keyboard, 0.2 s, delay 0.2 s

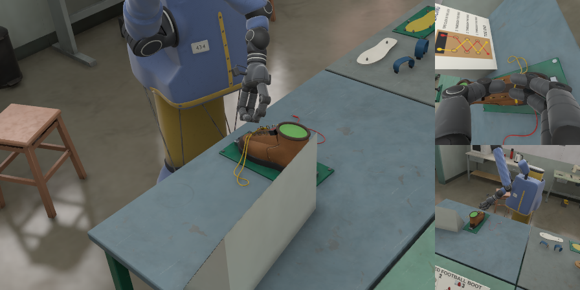R 24 982 1447, -11 67 -74, -47 62 63, 7, tips 0 -16 159, 15 14 161, -15 13 160. Base. Camera 1911, -5 59 80, 100 9 0

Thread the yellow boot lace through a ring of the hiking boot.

> d19 f4 w15 k4 e7 l13
